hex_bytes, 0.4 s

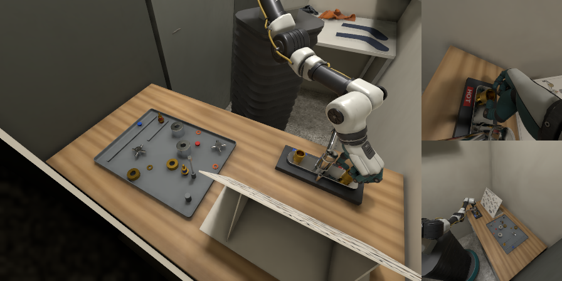R 403 525 295, 0 100 0, 64 0 -77, 17, tips 17 24 106, 17 69 108, 6 44 73, -10 41 64, -22 40 57. Base. Camera 589, -3 76 65, 100 4 0

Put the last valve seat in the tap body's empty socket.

7FB805758800800800D3180080D80380080080080080280C8017F281C8057F281E800800800
